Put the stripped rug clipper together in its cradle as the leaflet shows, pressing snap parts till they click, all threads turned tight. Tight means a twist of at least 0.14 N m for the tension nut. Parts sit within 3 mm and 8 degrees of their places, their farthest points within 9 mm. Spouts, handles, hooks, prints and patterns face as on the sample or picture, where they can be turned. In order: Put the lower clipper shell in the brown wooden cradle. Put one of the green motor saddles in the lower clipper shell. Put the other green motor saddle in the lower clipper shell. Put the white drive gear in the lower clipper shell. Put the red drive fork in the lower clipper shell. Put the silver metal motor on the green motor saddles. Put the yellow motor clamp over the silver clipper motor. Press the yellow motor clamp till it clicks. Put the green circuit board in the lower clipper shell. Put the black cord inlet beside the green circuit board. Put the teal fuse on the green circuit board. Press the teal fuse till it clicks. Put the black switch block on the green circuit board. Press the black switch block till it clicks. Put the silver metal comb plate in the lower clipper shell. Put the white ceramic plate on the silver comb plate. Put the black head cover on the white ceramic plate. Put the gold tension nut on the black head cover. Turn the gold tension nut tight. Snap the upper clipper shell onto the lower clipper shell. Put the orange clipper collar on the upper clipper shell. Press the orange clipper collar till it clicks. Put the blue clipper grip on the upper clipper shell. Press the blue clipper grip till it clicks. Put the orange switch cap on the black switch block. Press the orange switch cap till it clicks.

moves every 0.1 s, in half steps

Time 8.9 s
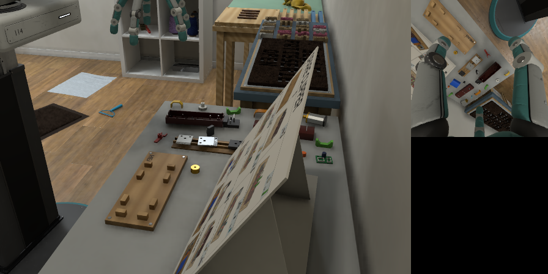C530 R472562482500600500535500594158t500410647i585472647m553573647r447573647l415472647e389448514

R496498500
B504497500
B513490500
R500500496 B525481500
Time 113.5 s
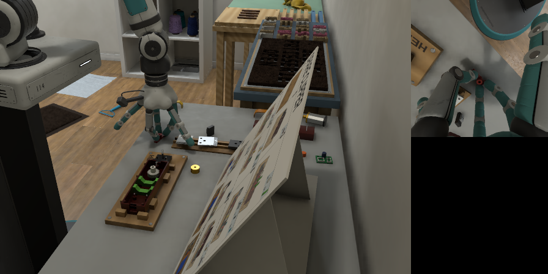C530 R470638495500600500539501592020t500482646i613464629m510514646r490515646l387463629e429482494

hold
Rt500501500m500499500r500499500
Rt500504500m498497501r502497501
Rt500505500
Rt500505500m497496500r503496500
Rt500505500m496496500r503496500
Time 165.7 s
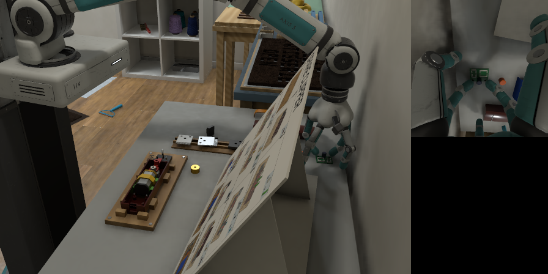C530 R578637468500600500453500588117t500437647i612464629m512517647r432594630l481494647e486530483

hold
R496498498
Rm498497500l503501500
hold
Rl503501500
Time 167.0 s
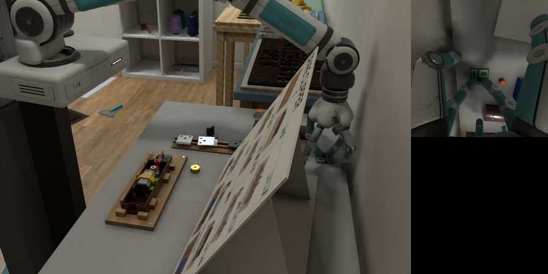C530 R578637467500600500453500588112t500436647i612464629m508510648r432594630l488496648e486530483

Rm497497499l504502499
Rm496496498l505503498
R498494500m494496497l506504497
R494476504500502500500
R485452513l505504497
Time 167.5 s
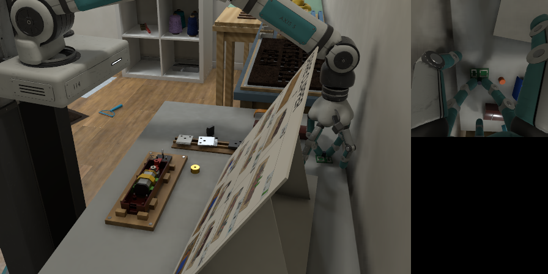C530 R577635468500600500453500588112t500436647i612464629m507510648r432594630l489496648e486529483

R461440537
R435440563500502500500
R418442574500504500500
R410446572
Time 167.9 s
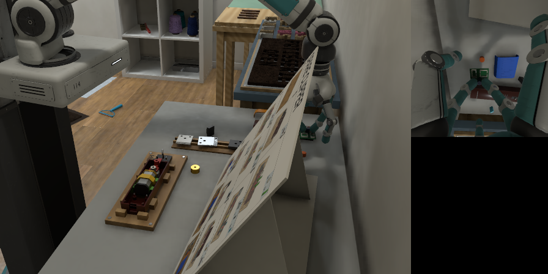C530 R566623480501600500455501589112t500436647i612464629m507510648r432594630l488496648e477509489

R400454555
R389460534
R381468505
R379478479502498502500
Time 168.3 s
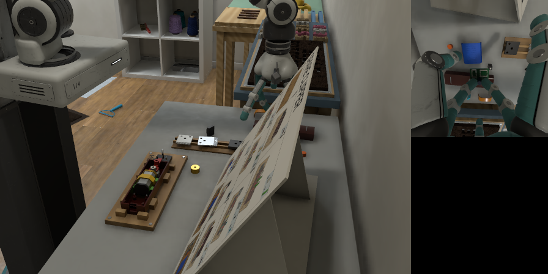C530 R543614487501600500455501589112t500436647i612464629m507510648r432594630l488496648e460490493

R381488461502496502500
R383492451500496502500
R386494443500496502500
R388496440
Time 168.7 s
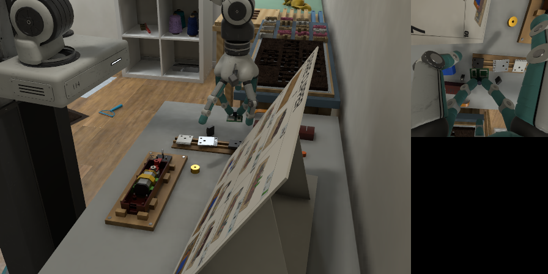C530 R518613478500600500453500588112t500436647i612464629m507510648r432594630l488496648e444480490

R393500432
R399504422
R408508411
R415512405500504500500
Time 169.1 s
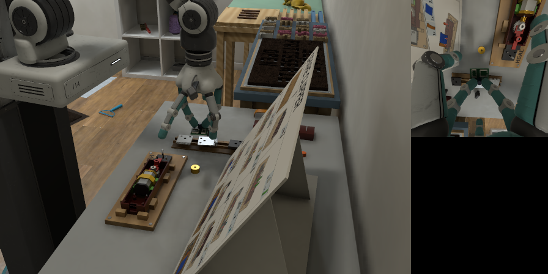C530 R496614461500600501452499588112t500436647i612464629m507510648r432594630l488496648e433475486

R423516400498506500500
R428518396498506502500
R428518396498506502500
R428518396498506502500
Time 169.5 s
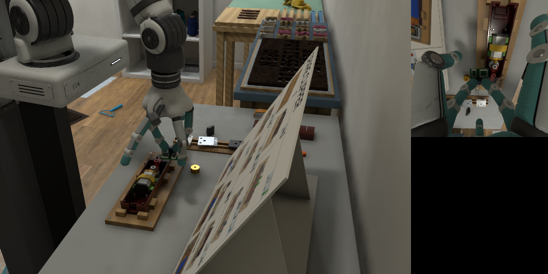C530 R480618440500600501456500590112t500436647i612464629m507510648r432594630l488496648e429475478

R431516401498506502500
R439518409498506500500
R457522435498504500500
R477524464
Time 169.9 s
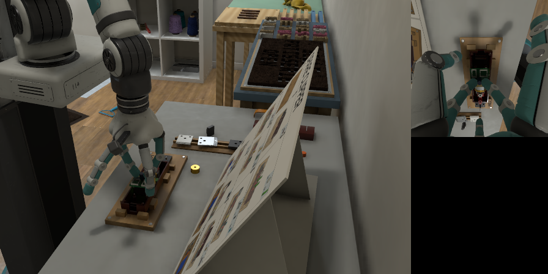C530 R467622422501600501460500592112t500436647i612464629m507510648r432594630l488496648e428478468

R493516487
hold
R500498500
R498498500500502500500
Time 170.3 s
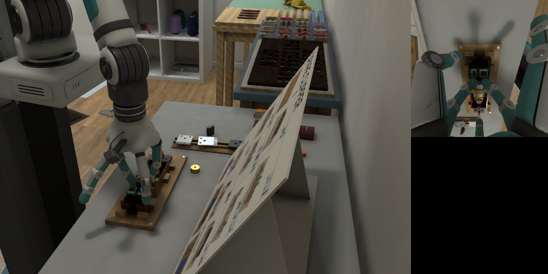C530 R466624420500600500460500592112t500436647i612464629m507510648r432594630l488496648e429479466

hold
R500502500500502500500
R500504498500504500500
R498506498
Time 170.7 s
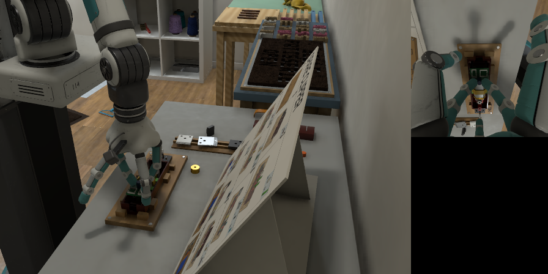C530 R466625420500600500462500592112t500436647i612464629m507510648r432594630l488496648e429479466

R498506500
R498506500
R500506500
R500508500
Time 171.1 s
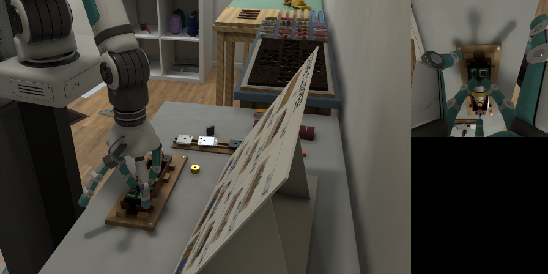C530 R466626420500600500462500593112t500436647i612464629m507510648r432594630l488496648e430480465

R498512502
R498512502
R498512500
R498508500
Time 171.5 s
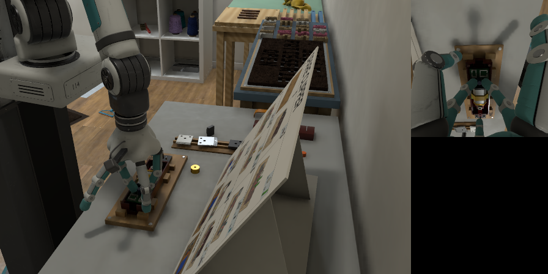C530 R466629420500600500462500593112t500436647i612464629m507510648r432594630l488496648e431481463

R498504500
hold
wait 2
Rm502503500l497499500
hold
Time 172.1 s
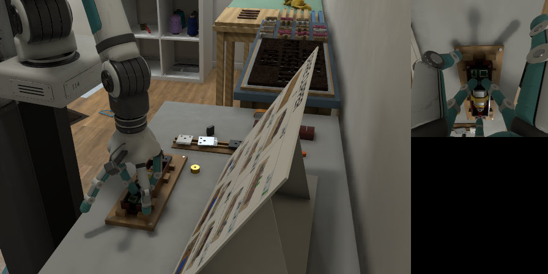C530 R466630420500600500462500593112t500436647i612464629m507510648r432594630l488496648e432482462

Rl497499500
Rm502503500l497499500
Rl497499500
Rm502503500l497499500
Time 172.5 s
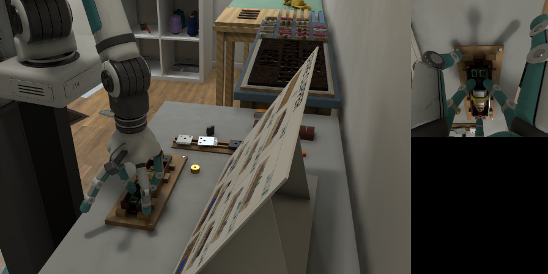C530 R466630420500600500462500593115t500437647i612464629m510514648r432594630l484495648e432481462

Rl497499500
Rl497499500
Rm501501500l497499500
Rm502502500
Rm503502500l497499500
Rm502502500
Rm501501499l497498500
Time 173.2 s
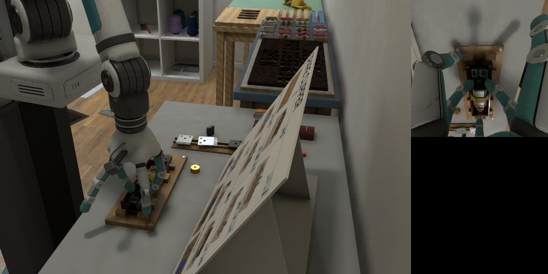C530 R466630420500600500462500593117t500437647i612464629m512516647r432594630l481494647e432481462

Rm500500499
R500500502m499499500
hold
Rl499500501
R498500500
Rl500502501
hold
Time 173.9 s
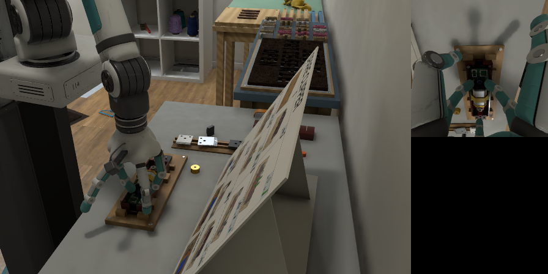C530 R466630420500600500462500593116t500437647i612464629m511515647r432594630l481494647e432481462

R498490502
R498474502l499500501
R500462500
R498462500l500499500
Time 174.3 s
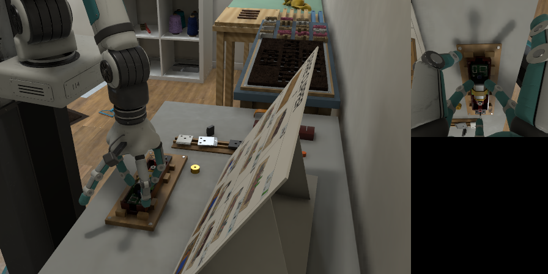C530 R467624420500600500462500593116t500437647i612464629m511515647r432594630l480495648e429479465

R498472500l500499499
hold
R500496500
hold
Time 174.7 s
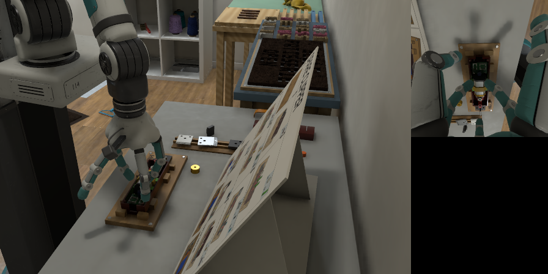C530 R467622420500600500462500593116t500437647i612464629m511515647r432594630l481494647e428478467

hold
R505500516500516500500i501500500r518476517l441481503
R515500535500534500500t500504500r520473517l407469482
R526500554500552500500t500507500r519474513
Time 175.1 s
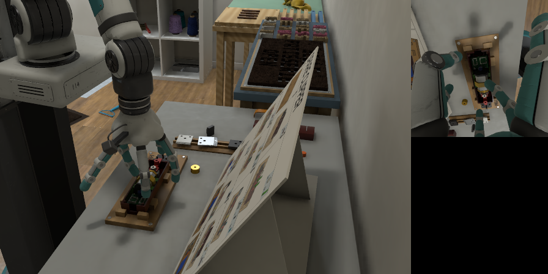C530 R469622425500600500479500598098t500439647i613463629m511515647r447573645l416472647e428478469

R531500566500566500500t500508500r512484504
R535498573500572500500t500506500r508489501l484495488
R534498577500574500500t500504500r507490500
R536500577500576498500t500505500r507491500
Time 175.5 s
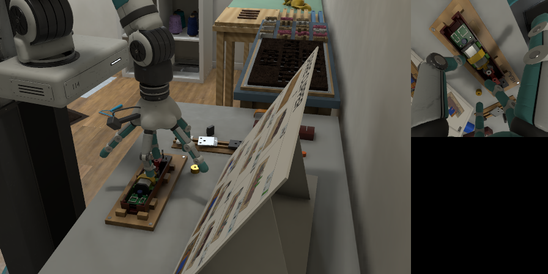C530 R477622441499600499532501595080t500446647i613463629m511515647r458558647l387463629e430476476

R535500575500576498500t500508500r507491500
R537498573502576498500t500510500r507491500
R535500575502576500500t500511500r507490500
R535500575502576500500t500511500r507490500
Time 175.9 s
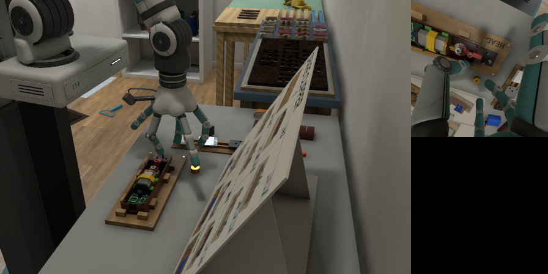C530 R485622457499600499578501563063t500458647i613463629m511515647r466547647l387463629e433476482

R535500575502576498500t500511500r507490500
R537498575500576498500t500511500r507490500
R535500575500576500500t500511500r507490500
R535500573502576500500t500511500r507491500
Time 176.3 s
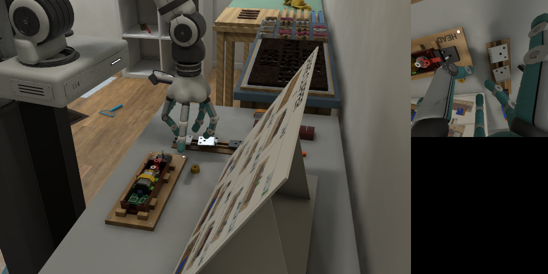C530 R493623474499600499599501512044t500472647i613463629m511515647r475535647l387463629e436476488

R537500573502576498500t500511500r507491500
R537498573502576498500t500506500r507491500
R535498573502576498500t500505500r507490500
R533498571502574498500r507490500
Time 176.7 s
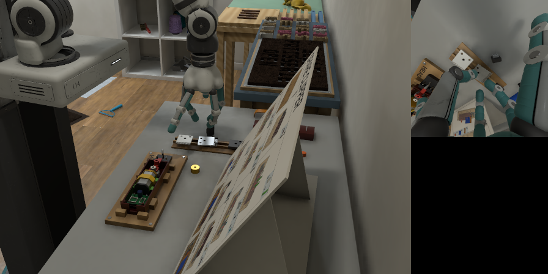C530 R501623490500600500590500457029t500481647i613463629m511515647r483525647l387463629e440478494

R531500566500568500500r507490500
R523508548500550500500t500503499m499498499r501498499
R512512527502530498500t500509495i497501503m495494496r503495496l503501503
R503508510502514498500t500500499i500499500m499500500r502497500l500501500
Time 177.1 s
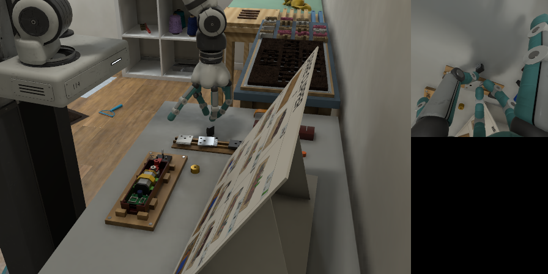C530 R506625499500600500571500430017t500487644i612464630m508512645r487518645l388464630e445480498

Rt500497501i501500500m501502501l499500500
R498498500
Rt500501500m500499500r500499499
Rt500499501m501500501r501498500
Rm501500500
R498498498i502499498
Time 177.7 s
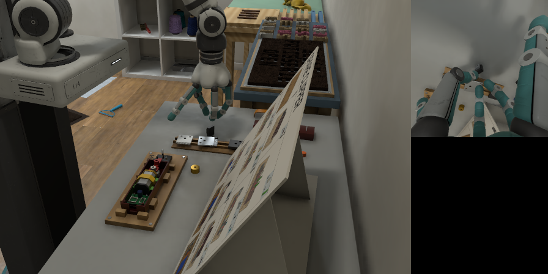C530 R506625499500600500571500430020t500482647i611464631m510514647r489515647l387463629e445480498

hold
R496498498
Ri500500499
R498498498
hold
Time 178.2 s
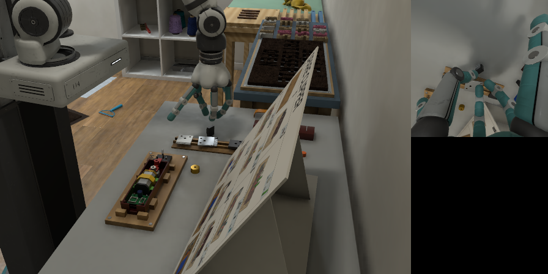C530 R506625499500600500571500430020t500482647i612464630m511514646r489514647l387463629e445480498

hold
Ri500500501
hold
Ri500500501
